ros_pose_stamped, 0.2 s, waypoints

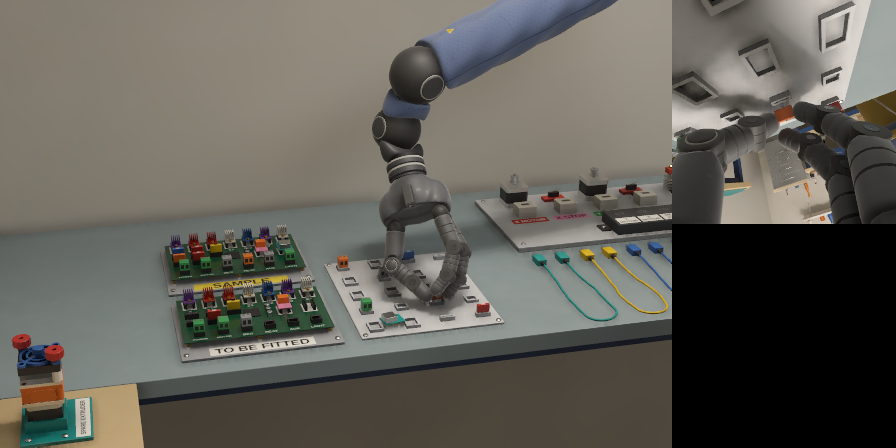R 672 -129 33, -50 46 -73, -85 -42 32, 5, tips 0 -16 176, 15 18 178, -15 5 176. Base. Camera 6 1234 774, 48 -78 -39, -85 -52 -1
pose: {position: {x: 0.6718, y: -0.1285, z: 0.0329}, orientation: {x: -0.762, y: 0.535, z: 0.363, w: 0.046}}
gripper: {position: 0.0050}
thumb: {thumb_x: 0.0000, thumb_y: -0.0162, thumb_z: 0.1763}
index: {index_x: 0.0152, index_y: 0.0178, index_z: 0.1776}
middle: {middle_x: -0.0152, middle_y: 0.0049, middle_z: 0.1761}
base: {forward: 0.0000, left: 0.0000, turn_left: 0.000}

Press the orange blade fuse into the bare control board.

pose: {position: {x: 0.6722, y: -0.1297, z: 0.0380}, orientation: {x: -0.762, y: 0.535, z: 0.363, w: 0.046}}
gripper: {position: 0.0000}
thumb: {thumb_x: 0.0000, thumb_y: -0.0109, thumb_z: 0.1739}
index: {index_x: 0.0152, index_y: 0.0103, index_z: 0.1749}
middle: {middle_x: -0.0152, middle_y: 0.0048, middle_z: 0.1761}
